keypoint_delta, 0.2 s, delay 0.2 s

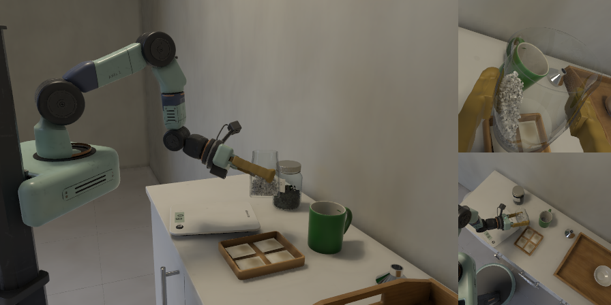R 86 282 799, 92 34 -21, -6 -41 -91, 67. Camera 439, 0 27 96, 100 -1 0

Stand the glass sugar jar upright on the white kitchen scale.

R452512533504482512496532516
